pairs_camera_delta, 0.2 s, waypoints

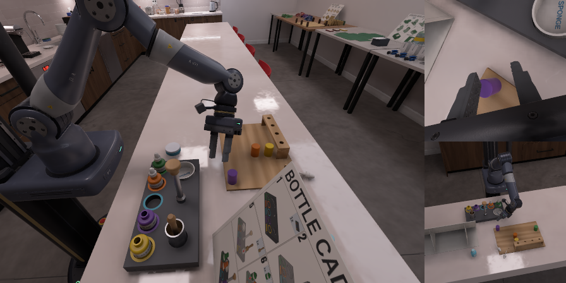R 20 45 584, -12 99 11, -74 -16 65, 41. Base. Camera 508, -4 -77 -63

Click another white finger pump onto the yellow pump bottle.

position x=+39 y=+9 z=-3 rotation rx=+7.1 ry=+4.9 rz=-4.0 | base forward=+0 left=+0 turn_left=+0.0
